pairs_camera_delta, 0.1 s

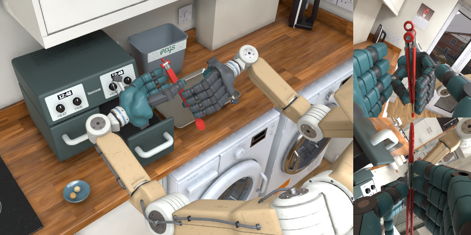R 51 -51 1251, -72 60 -33, 50 12 -86, 5, tips 0 -19 179, 43 11 183, 14 11 183, -14 11 183, -43 11 183. L -23 -103 1204, 77 -52 38, 50 11 -86, 79, tips 0 54 180, 43 -51 184, 14 -51 184, -14 -51 184, -43 -51 184. Camera 2001, 1 -73 -69

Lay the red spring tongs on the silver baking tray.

R: position x=-2 y=-1 z=+3 rotation rx=-0.5 ry=+2.5 rz=-0.5 grip=-5 thumb thumb_x=+0 thumb_y=+15 thumb_z=-6 index index_x=+0 index_y=-6 index_z=-3 middle middle_x=+0 middle_y=-6 middle_z=-3 ring ring_x=+0 ring_y=-6 ring_z=-3 little little_x=+0 little_y=-6 little_z=-3 | L: position x=-21 y=+19 z=-14 rotation rx=+0.0 ry=+0.0 rz=+0.0 grip=+1 thumb thumb_x=+0 thumb_y=+0 thumb_z=+0 index index_x=+0 index_y=-1 index_z=+0 middle middle_x=+0 middle_y=-1 middle_z=+0 ring ring_x=+0 ring_y=-1 ring_z=+0 little little_x=+0 little_y=-1 little_z=+0
